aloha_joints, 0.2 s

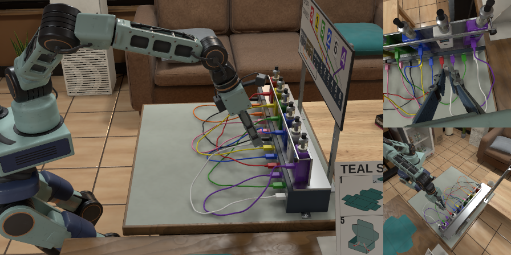R joints -96 -48 -120 83 -42 48 1, 511 -454 937, 39 -14 -91, -35 -94 -1, 12. Torso joints 271. Base. Camera -139 -1312 1623, 40 75 -52, 87 -49 -3
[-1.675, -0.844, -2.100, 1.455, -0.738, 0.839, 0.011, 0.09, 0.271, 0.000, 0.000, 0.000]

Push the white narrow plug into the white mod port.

[-1.812, -0.888, -2.198, 1.336, -0.788, 0.836, 0.151, 0.05, 0.271, 0.000, 0.000, 0.000]
